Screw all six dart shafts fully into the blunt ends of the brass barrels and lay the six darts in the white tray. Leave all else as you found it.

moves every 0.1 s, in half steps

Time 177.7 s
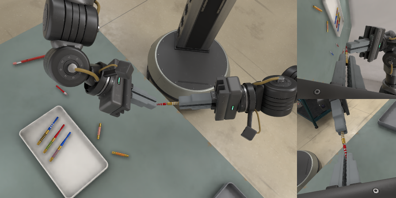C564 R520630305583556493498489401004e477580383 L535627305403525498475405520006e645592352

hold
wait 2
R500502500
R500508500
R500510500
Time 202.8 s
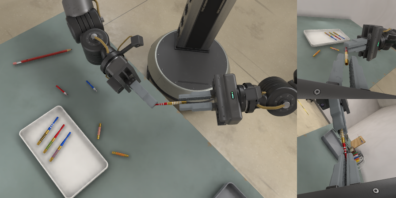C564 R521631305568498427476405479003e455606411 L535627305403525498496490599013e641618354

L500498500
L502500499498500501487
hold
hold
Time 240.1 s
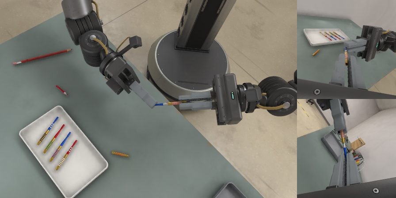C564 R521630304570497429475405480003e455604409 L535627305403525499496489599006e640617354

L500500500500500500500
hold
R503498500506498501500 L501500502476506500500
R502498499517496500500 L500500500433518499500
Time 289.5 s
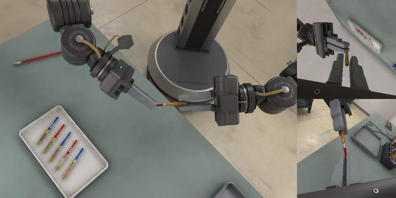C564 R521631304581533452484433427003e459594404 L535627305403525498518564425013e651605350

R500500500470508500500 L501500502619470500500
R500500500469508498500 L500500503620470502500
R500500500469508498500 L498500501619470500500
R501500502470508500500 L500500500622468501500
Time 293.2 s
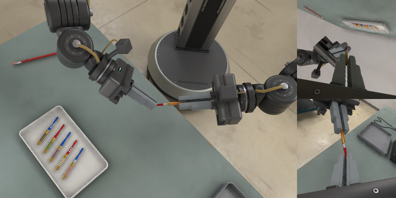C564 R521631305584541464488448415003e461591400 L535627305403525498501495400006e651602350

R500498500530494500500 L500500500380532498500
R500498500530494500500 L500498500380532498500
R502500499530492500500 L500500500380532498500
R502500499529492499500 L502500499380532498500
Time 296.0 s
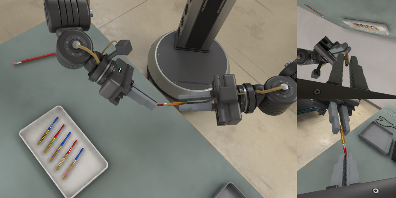C564 R521631304583540462488447416003e462590399 L535627305403525498506519402013e651602350

R501500502472508498500 L501498502622468501500
R498500501473508500500 L500500500622468501500
R498498501473506500500 L500500500619470500500
R500500500473508500500 L500500500620470502500
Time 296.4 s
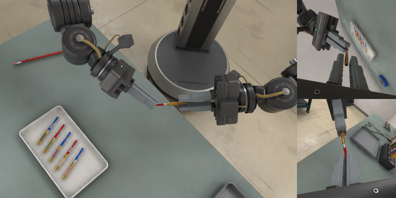C564 R521631304581532451484432428003e458594404 L535627305403525499522583449013e650608350

R500500500472508498500 L501500502620470502500
R500500500472508498500 L501500502620468502500
R500498500470506500500 L500500500622468501500
R500500500473506500500 L500498500619470500500
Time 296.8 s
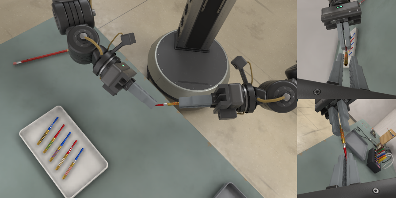C564 R521630304579521442480420444003e456599408 L535627305403525498523593530013e648613351

R500500500473508500500 L500498500620470502500
R500500500472508498500 L500500500622468501500
R501500502472508498500 L500500500622468501500
R501498502472508498500 L500500503620470502500
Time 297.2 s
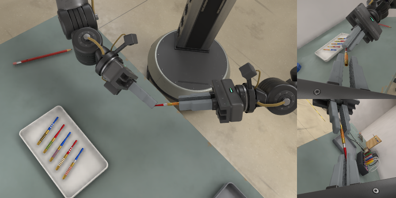C564 R521631304576509435477411461003e455603410 L535627305403525498509541591013e644616353

R500498500473508500500e498516501 L501500502620470502500
R502498499473506500500 L500500500620470502500
R500500500473506500500 L500498500614472501500
L500500500576482499500
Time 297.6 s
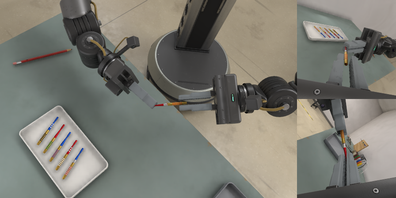C564 R521631304573497431476405478003e455607410 L535627305403525499490465593013e639618355

R500500500492502499500 L500500500533492501500
hold
L503500500500500500487
L502498499499500498500
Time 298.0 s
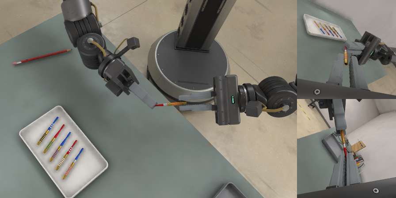C564 R521631304572496431475405480003e455608409 L535627305403525499488458590012e638617355

hold
hold
R501500502503500500500 L500498503491502501500
R501500502511498502500 L501498502454512501500
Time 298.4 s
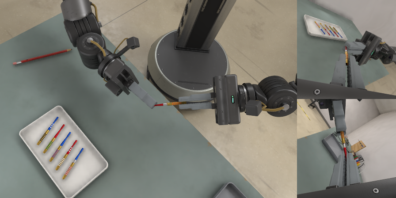C564 R521631304572496431475405480003e455608410 L535627305403525498488460591006e638617355

R503500500520494500500 L501498502413522499500
R502500499526492501500 L500498500386530499500
R500500500527494500500 L500498500380532498500
R500500500528494502500 L500500500380532498500
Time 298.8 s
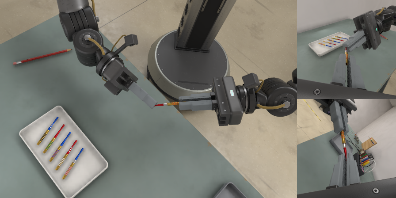C564 R521631304575507435477409465003e455604410 L535627305403525498505525597006e642616354

R501500502530494500500 L500500503380530498500
R503500500528492502500 L501500502378530499500
R502500499527494500500 L501498502380532498500
R502500499527494500500 L500500500379532497500
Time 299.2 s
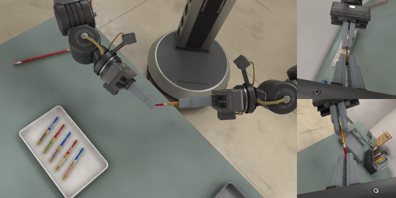C564 R521631304579520442480419445003e456600409 L535627305403525498523590536006e647614352

R500500500527494500500 L498498501380532498500
R502500499527494500500 L501500502378532499500
R503500500527494500500 L501500502380530498500
R502500499527494500500 L500500500380530498500
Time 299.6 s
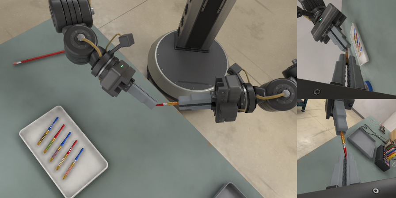C564 R521631305581531450483431430003e457596406 L535627305403525498523586455006e650610351

R502498499527492500500e515472477 L500498500380532498500
R502498499527492500500 L500498500378532499500
R503500500528494502500 L500500500378532499500
R503500500528494502500e510486483 L501500502380532498500e500466500
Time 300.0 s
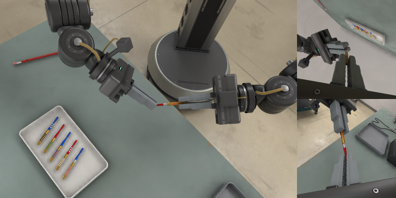C564 R521631305583540461487445417003e460591401 L535627305403525498508525404006e651605350

R503498500527494500500 L501500502380532498500
R502498499528492497500 L500500500380532498500
R502500499529492499500 L500500500380532498500
R502500499527492500500 L500500500380532498500
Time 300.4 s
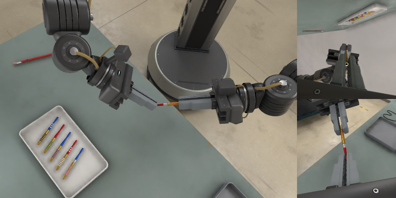C564 R521631305585546473492462408003e465589395 L535627305403525498488447416006e650598350

R503498500527494500500 L500500500380532498500
R501498502527494500500 L500500500380532498500
R501500502527494500500 L500500500380532498500
R500500500527492500500 L500500500380532498500
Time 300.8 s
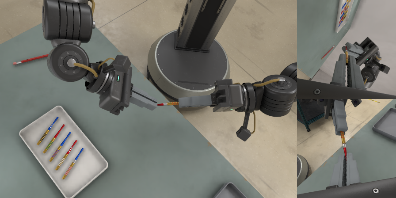C564 R521631305585550486496479402003e471585388 L535627305403525498475405483006e647594352

R502500499526492498500 L500500500386530499500
R502500499517494500500 L500500500423520499500
hold
hold
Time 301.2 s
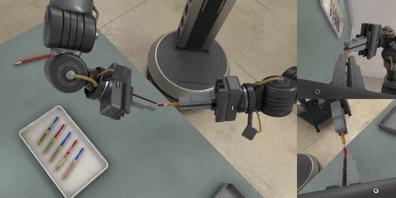C564 R521631304586551494499489401003e477584382 L535627305403525498475407528006e644592353

L498498501500500500500
hold
L500498500500500500510
L500498500501500502507
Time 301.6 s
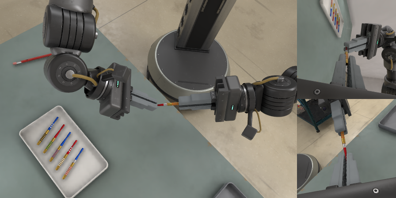C564 R521631305586551493499489401003e477584382 L535627305403526498475407528006e644592353

hold
hold
R501500502494502499500 L501500502523494501500
R501498502484506499500 L501502502567482501500
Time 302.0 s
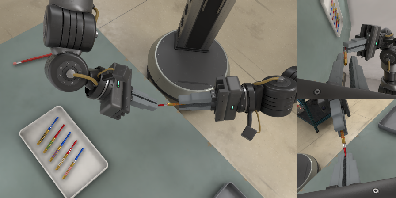C564 R521631305586551492498487401003e476584383 L535627305403525498475405519013e644593353

R498498501474508499500 L500502500603472502500
R498498501470508500500 L500500500620470502500
R500498500468508501500 L501498502620470502500
R500500500470508500500 L503500500622470501500
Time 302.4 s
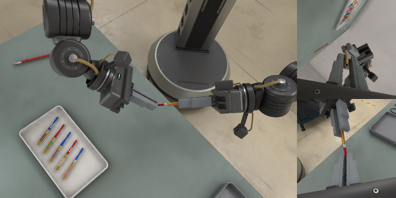C564 R521631305585548477493468406003e468587391 L535627305403525499481421442013e648596351

R500498500470508500500 L503498500619468500500
R500498500469508498500 L500500500622468501500
R500498500469508498500e473514537 L500498500622468501500
R500500500470508500500 L500500500620470502500
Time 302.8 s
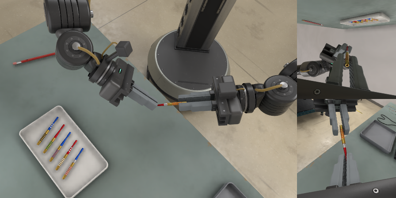C564 R521631304584541464488450415003e463590398 L535627305403525499499489401013e651601350

R500500500470508500500 L500498500620468502500
R501498502470508500500 L500500500622468501500
R501498502470508500500 L500500500622468501500
R500498500470508500500 L500500500620468502500
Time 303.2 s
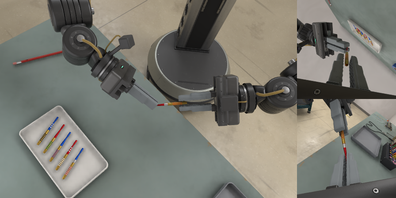C564 R521631304581533452484434427003e459593404 L535627305403525498518564425013e651606350

R500500500470508500500 L501500502620468502500
R500500500470508500500 L501498502620470502500
R500500500470508500500 L500498500622470501500e486514505
R498500501469508498500 L500500500622470501500
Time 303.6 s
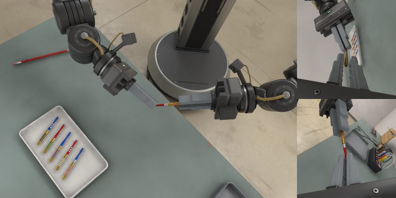C564 R521631304579522442480420443003e456598408 L535627305403525499525597499013e649611351

R500500500469506498500 L500500500622468501500
R500500500470508500500 L501502502620468502500
R502498499470508500500 L500500500620470502500
R501498502470508500500 L502498499620470502500
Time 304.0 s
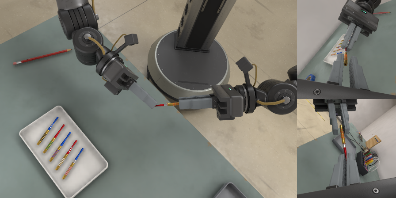C564 R521631304576511436478412459003e455602410 L535627305403525498517573566013e646615352

R500498503470508500500 L498498501622470501500
R498500501470508500500 L498500501620470499500
R500500500474506499500 L501500502596476499500
L501498502553486501500
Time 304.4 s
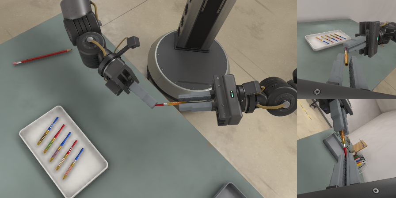C564 R521631304573497431476405479003e455607410 L535627305403525499499501600013e641616354

L501500502
hold
L500498500497500500487
hold
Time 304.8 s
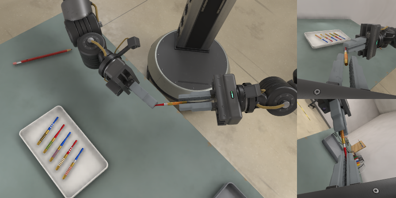C564 R521630304573496431475405480003e455608410 L535627305403525498498498600013e641617354

R500500500
hold
hold
L501500502
R500500500506500501500 L501500502477508499500
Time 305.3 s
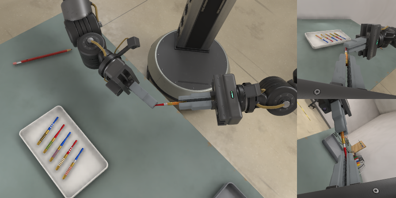C564 R521631304573496431475405479003e455608410 L535627305403525498498499600006e641617354

R500500500516496501500 L501500502433518499500
R500498500526494501500 L501498502397528498500
R500500500530492500500 L501500502383530499500
R502500499530494500500 L503498500380532498500
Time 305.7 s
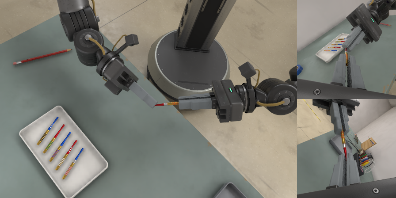C564 R521630304575506434477409465003e455604410 L535627305403525498512553584006e644616353

R500500500530494500500 L501500502380532498500
R500500500530494500500 L501498502380532498500
R500500500532492499500 L501498502378532499500
R502500499532492499500 L503498500377532498500
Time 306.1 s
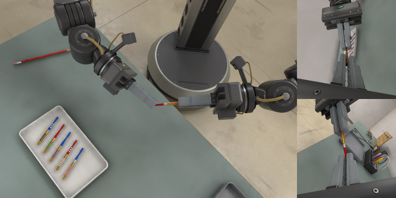C564 R521631305579521442480420444003e456600409 L534627305403525498525597506006e648612351

R502500499530494500500 L502498499380532498500
R500500500528494502500 L500500500380530498500
R501500502530492500500 L501500502378532499500
R503500500530492500500 L501498502378532499500
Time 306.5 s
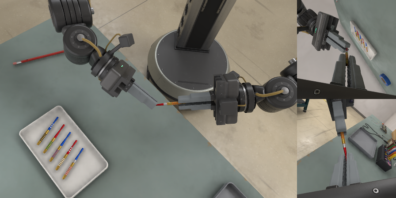C564 R521631305582532452484432428003e457596405 L534627305403525498519569430006e651608350

R502500499530494500500e517474473 L502498499380532498500
R502500499530494500500 L500498500380532498500
R500500500530492500500 L500498500378532499500
R501500502530492500500 L501500502378532499500
